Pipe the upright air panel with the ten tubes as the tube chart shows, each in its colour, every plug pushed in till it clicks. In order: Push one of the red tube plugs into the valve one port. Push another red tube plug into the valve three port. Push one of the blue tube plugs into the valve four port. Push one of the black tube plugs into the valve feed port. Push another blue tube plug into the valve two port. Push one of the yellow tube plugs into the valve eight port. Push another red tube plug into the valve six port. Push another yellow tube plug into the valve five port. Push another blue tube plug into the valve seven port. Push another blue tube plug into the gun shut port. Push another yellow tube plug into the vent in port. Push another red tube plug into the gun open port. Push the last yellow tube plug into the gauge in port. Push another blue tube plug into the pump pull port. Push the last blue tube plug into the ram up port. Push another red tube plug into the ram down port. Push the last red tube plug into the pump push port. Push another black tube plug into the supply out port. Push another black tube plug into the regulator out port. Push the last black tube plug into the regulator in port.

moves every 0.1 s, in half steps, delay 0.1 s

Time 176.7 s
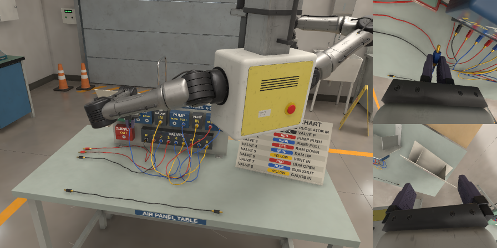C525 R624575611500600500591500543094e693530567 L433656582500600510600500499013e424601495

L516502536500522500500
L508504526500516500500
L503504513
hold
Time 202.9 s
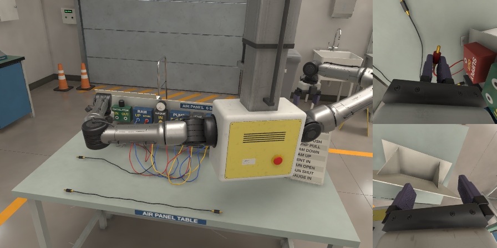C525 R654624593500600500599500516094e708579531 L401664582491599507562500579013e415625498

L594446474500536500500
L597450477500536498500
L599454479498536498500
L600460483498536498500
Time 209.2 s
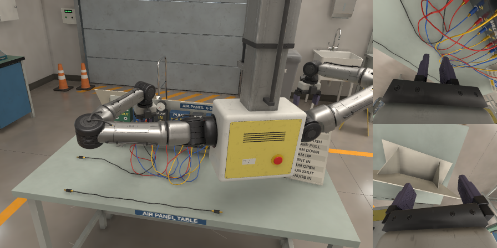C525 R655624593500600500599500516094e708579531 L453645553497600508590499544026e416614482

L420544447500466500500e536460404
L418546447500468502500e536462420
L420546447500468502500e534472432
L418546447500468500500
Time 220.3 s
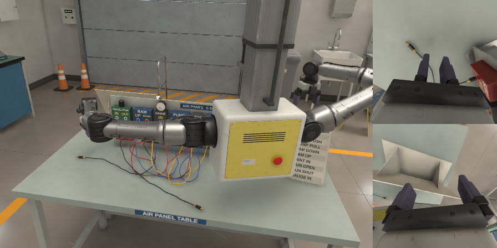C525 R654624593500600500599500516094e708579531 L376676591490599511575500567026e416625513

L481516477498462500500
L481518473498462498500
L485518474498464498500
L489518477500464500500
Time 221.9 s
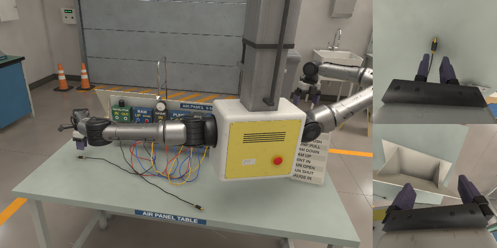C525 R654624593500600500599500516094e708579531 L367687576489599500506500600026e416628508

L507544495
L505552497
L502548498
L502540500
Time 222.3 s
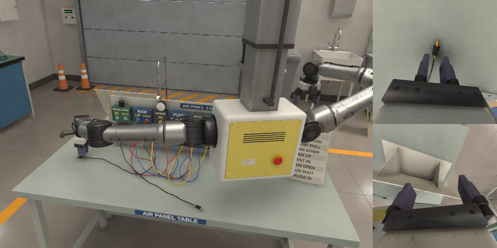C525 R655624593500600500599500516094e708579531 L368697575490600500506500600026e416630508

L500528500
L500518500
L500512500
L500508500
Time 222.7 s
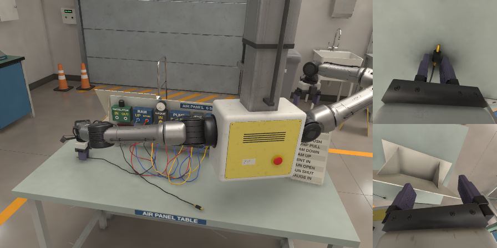C525 R654624593500600500599500516094e708579531 L368702575490600500506500600026e417632510

L500504500500500500474
hold
hold
hold
hold
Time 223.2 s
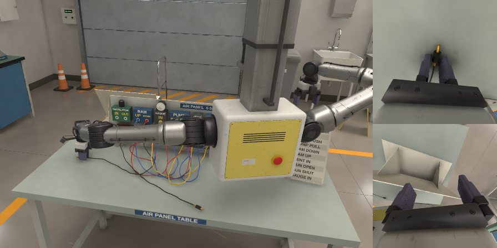C525 R654624593500600500599500516094e708579531 L368703575491600500506500600018e417633510

hold
hold
hold
L502486500500508500500
L506466501500518500500
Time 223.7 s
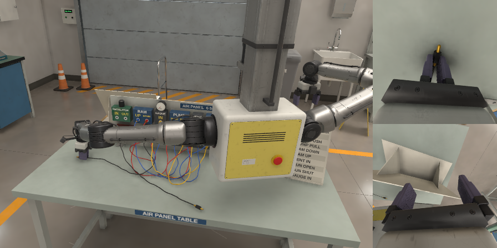C525 R654624593500600500599500516094e708579531 L368702575490600500507500600013e417633510

L512448503500528498500
L518442502500536498500
L529444507500538500500
L538452506498538500500
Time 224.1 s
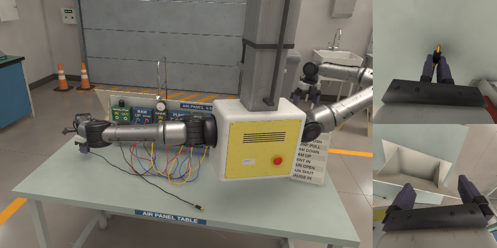C525 R654624593500600500599500516094e708579531 L373690576491600503532500595013e416628504

L543456508500538500500
L547458509500538500500
L548462507500538500500
L550464507500538498500
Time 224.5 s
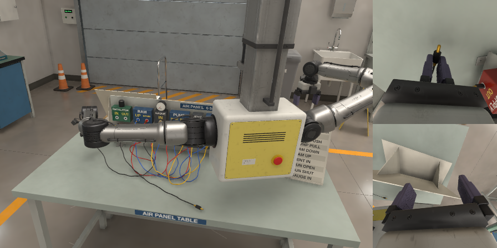C525 R654624593500600500599500516094e708579531 L383681577492600506558500581013e415624499

L548464507498538498500
L547464509498538500500
L546464506497536503500
L546464506497536505500
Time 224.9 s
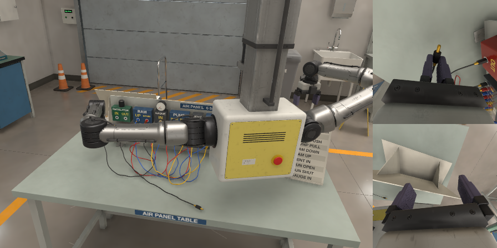C525 R654624593500600500599500516094e708579531 L392674579493600507577501564013e415623497

L544466506494536507500
L542468505493536511500
L541468507493536513500
L541468507493536513500
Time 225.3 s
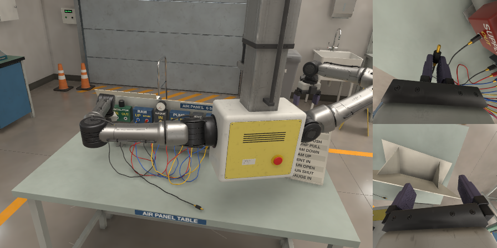C525 R654624593500600500599500516094e708579531 L401666580488599505591509541013e415622496

L541466507495536511500
L543466510497534512500
L544468516498536510500e498492510
L542474522498536508500e498494516
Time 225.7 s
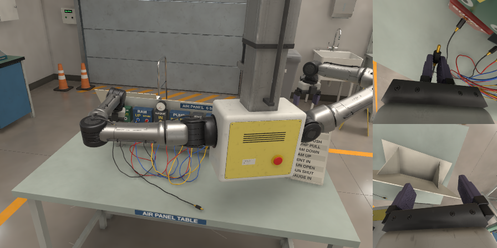C525 R654624593500600500599500516094e708579531 L411659582480598506597519515013e415621497

L536484533501536504500e499500524
L528494541502534502500e501504533
L518498539500526500500
L510504529500518500500
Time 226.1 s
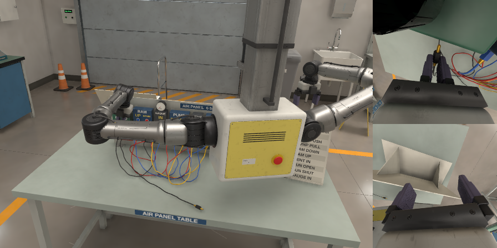C525 R655624593500600500599500516094e708579531 L418656589479597512597522489013e415621502

L505504515
L501502504
L500500500500500500500
hold
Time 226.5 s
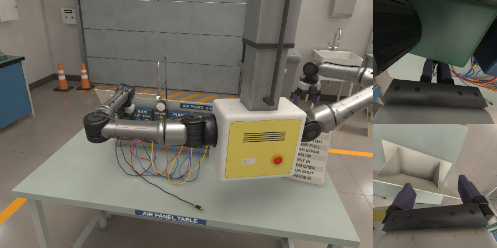C525 R654624593500600500599500516094e708579531 L419657592480597513596522484013e415622506

hold
L501502504
L500502508
L501500513
L503500513
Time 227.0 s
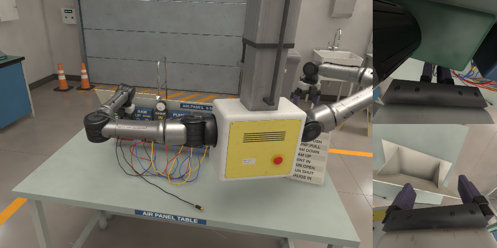C525 R655624593500600500599500516094e708579531 L419657593480597513596522484013e415622507

L504498511
L502496511
L501496513502502500500
L502496517
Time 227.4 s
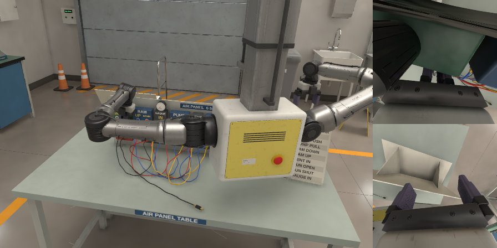C525 R654624593500600500599500516094e708579532 L419657595480597512596522484013e416622509

L502496517
L504496519504500499500
L503496523506500499500
L505496526508502500500
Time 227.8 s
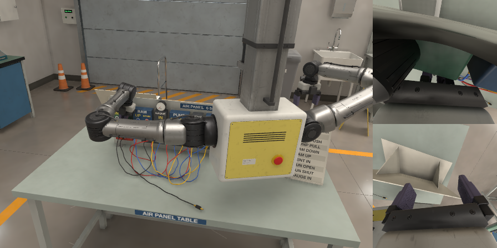C525 R654624593500600500599500516094e708579532 L419657596480597512596522483013e416622511

L503496523
L503496523
hold
hold
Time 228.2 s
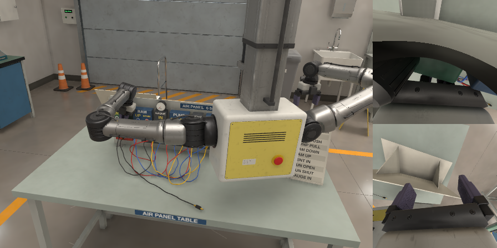C525 R654624592500600500599500516094e708579532 L420657597480597513596522483013e416623512

hold
L501496513502500500500
L501498506500498502513
L501498504
hold
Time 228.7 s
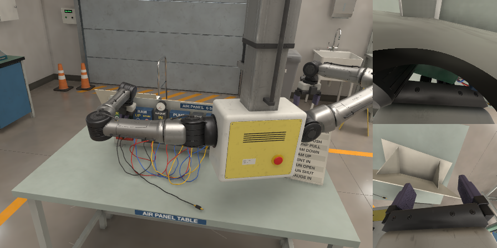C525 R655624593500600500599500516094e708579531 L420657597479597512596523483013e416623512

hold
L500500498
L499496487500506500500
L496488472500512498500
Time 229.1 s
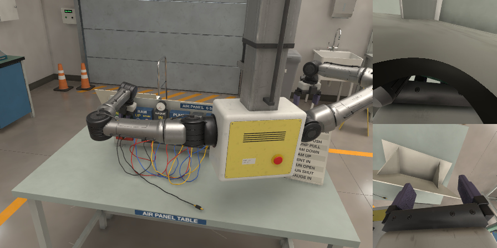C525 R655624593500600500599500516094e708579531 L420656598479597513596523484026e416623512

L494472454498518498500
L498458444497524495500
L515452444496530489500
L532458448495532485500
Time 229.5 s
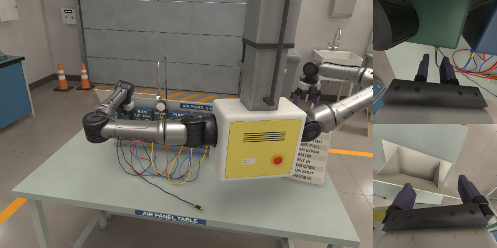C525 R654624593500600500599500516094e708579531 L419651589483597515593521471026e415620503

L548482449492530482500
L560508452490528481500
L567524449489530483500
L570530446491532486500
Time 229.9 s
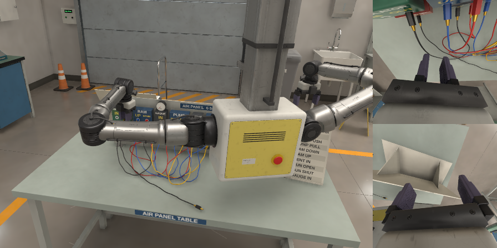C525 R654624593500600500599500516094e708579531 L429646578498599512586508450026e415618494

L572534442494532490500
L573534439497532495500
L570532442498532498500
L567530447500528500500
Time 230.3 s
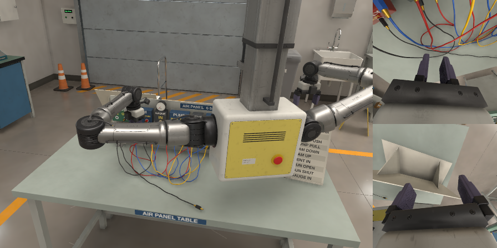C525 R654624593500600500599500516094e708579531 L444653565506600507572500430026e416617485

L557526455500524500500
L545520463498518498500e502504484
L532514474498512498500
L522510482500508500500
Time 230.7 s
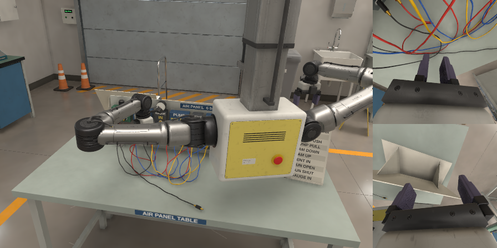C525 R655624593500600500599500516094e708579531 L456659555508600505558500419026e417616480

L510506490
L503502497500502500500
hold
hold
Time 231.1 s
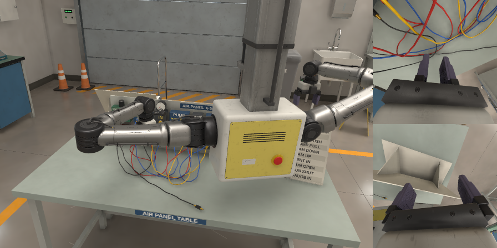C525 R655624593500600500599500516094e708579531 L459660553508600505555500416026e417617479

R500498500 L500498502
R500492500e500490500 L500492500e500492500
R500480500e500480500 L500482500e500480500
R500472500e502470500 L500472500e500470500
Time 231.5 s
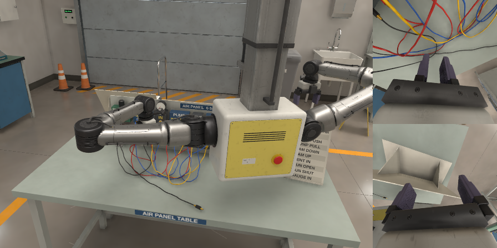C525 R654622593500600500599500516094e708579531 L459658553508600505555500416026e417616479

R500464500e502462500 L500464500e500462500
R500456500e500456500 L500454502e500456500
R500448500e498452498 L500448500e500456500
R500446500e497452497 L500446500e500456500
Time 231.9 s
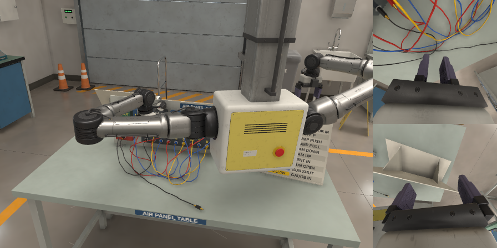C525 R654614593500600500599500516094e708571531 L459650553508600505555500416026e417608479

R500456500e498458500 L500456500e500460500
R500460500e500462500 L500462500e500462500
R500464500e502462500 L500462500e500462500
R500462500e502460500 L500460500e500460500
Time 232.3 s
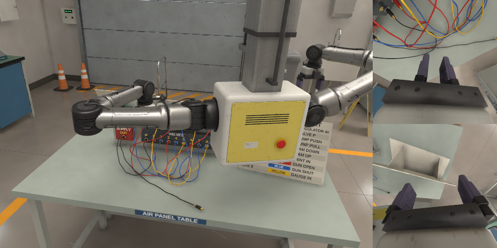C525 R655604593500600500599500516094e708561531 L459640553508600505555500416026e417599479

R500458500e500458500 L500458500e500456500
R500456500e500458500 L500458500e500458500
R500458500e500458500 L500460500e500458500
R500458500e500458500 L500458500e500458500
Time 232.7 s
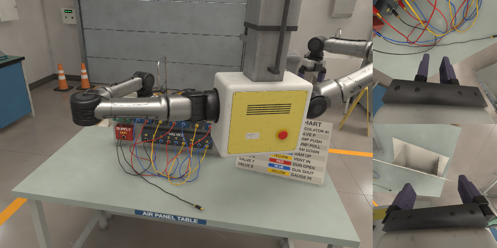C525 R655595593500600500599500516094e708552531 L459631553508600505555500416026e417590479

R500458500e500458500 L500458500e500458500
R500460500e500458500 L500460500e500458500
R500460500e500458500 L500460500e500458500
R500460500e500460500 L500460500e500458500
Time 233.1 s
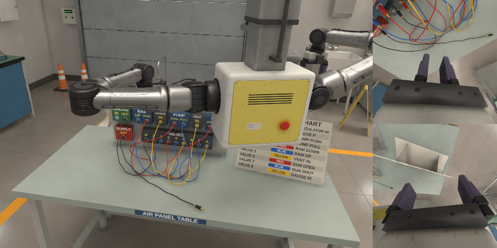C525 R655586593500600500599500516094e708543531 L459622553508600505555500416026e417581479

R500460500e500460500 L500460500e500460500
R500458500e500460500 L500458500e500460500
R500458500e500458500 L500456500e500460500
R500458500e500458500 L500458500e500458500
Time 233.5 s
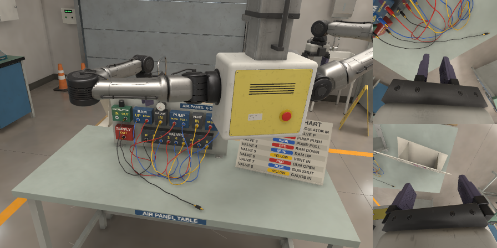C525 R655576593500600500599500516094e708534531 L459612553508600505555500416026e417572479

R500460500e500460500 L500462500e500458500
R500462500e500460500 L500462500e500460500
R500466500e502464500 L500466500e500460498
R500472500e503466503 L500472500e500460498
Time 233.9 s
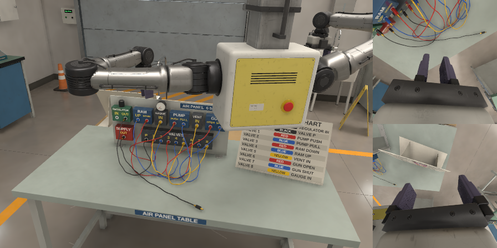C525 R655568593500600500599500516094e708525531 L459604553508600505555500416026e417563479

R500484500e502478502 L500482498e500474498
R500494500
hold
hold
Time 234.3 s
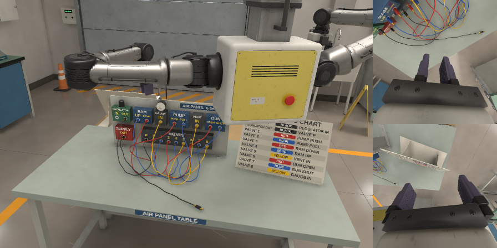C525 R654565593500600500599500516094e708520532 L459601553508600505555500416026e417558479

L500498502
hold
hold
B498500500
B497500500
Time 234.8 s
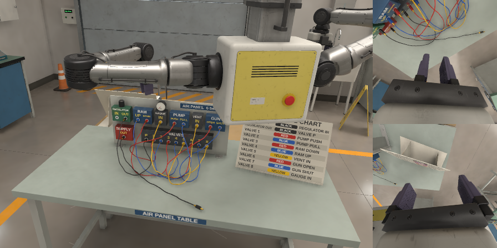C525 R655565593500600500599500516094e708520531 L459601553508600505555500416026e417558479

hold
hold
hold
hold
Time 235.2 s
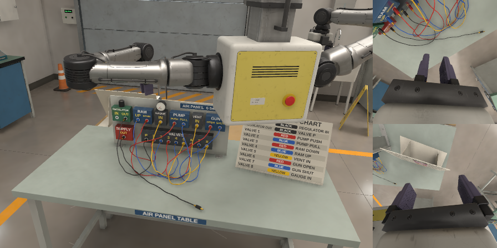C525 R655565592500600500599500516094e708520531 L459601552508600505555500416026e417558478

hold
hold
L498518500500504500500
L498538500500510500500
L497560497500516500500
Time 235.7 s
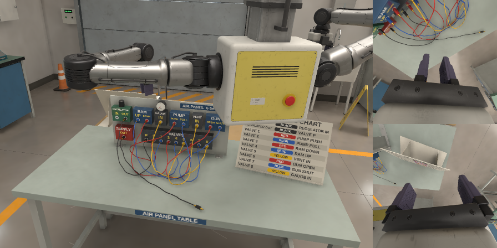C525 R655565592500600500599500516094e708520531 L459602552508600505554500416026e417558478

L497578493500522500500
L501592488500526500500
L508598483500528500500
L513598476500526500500
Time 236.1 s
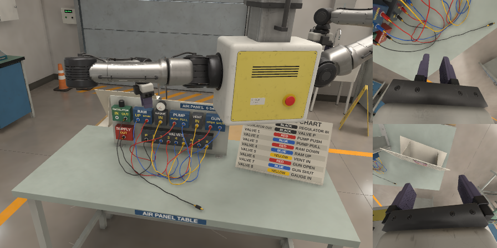C525 R655565592500600500599500516094e708520531 L459619551509600504540500408026e417558478

L519594471500526500500
L526592465500528500500
L532588460502528500500
L537584455502528500500
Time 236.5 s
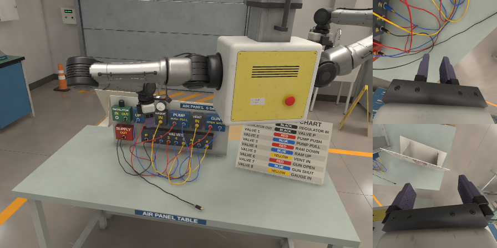C525 R655565592500600500599500516094e708520531 L463640545510600501520499402026e416561482

L540580451500528500500
L542578448500528500500
L547574445500528500500
L550568442500528500500
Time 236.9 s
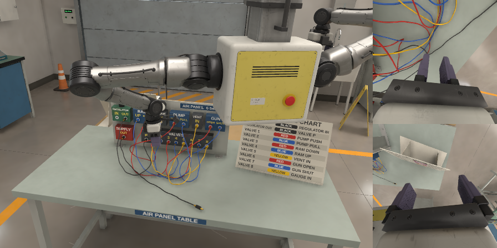C525 R655565592500600500599500516094e708520531 L471658535510600500499500400026e416568488

L554562440500528500500e504548538
L558556435500528500500e508554537
L560550435500528500500
L563544430498526500500
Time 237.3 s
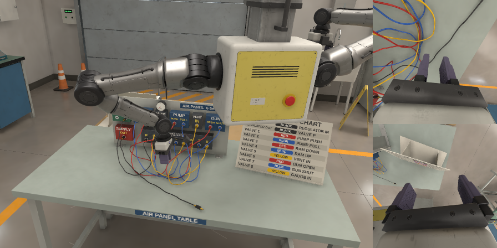C525 R655565592500600500599500516094e708520531 L483672521510600498477500403026e417579496

L565538430498526500500
L567534429500526500500
L567530429500526500500
L565526429500524500500
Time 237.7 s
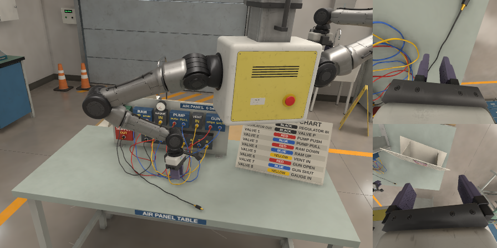C525 R655565592500600500599500516094e708520531 L497681506509599496458500409026e422595501

L562522434500522500500
L553518444500518500500
L543514454500516500500e533552507
L532510466498512500500
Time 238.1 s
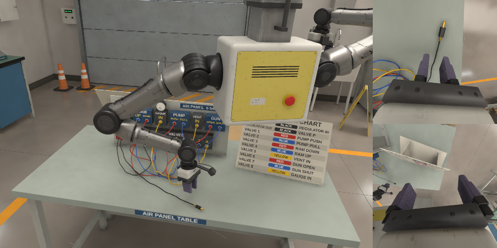C525 R655565592500600500599500516094e708520531 L510686492508599495444500417026e430611502

L522506476498508500500
L511502488
hold
L500500500
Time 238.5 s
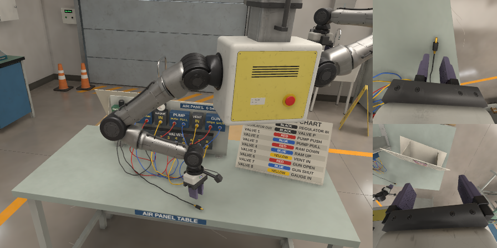C525 R655565592500600500599500516094e708520531 L515687486508599493439500421026e435618503

hold
L500502500
L498512502500496500500
L497526503502494500500
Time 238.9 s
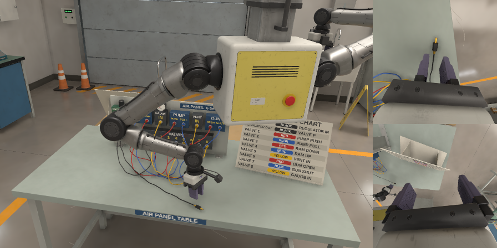C525 R655565592500600500599500516094e708520531 L515689486508599493440500420026e435618503

L498540502502494500500
L498548502500494500500
L498546502
L498538502
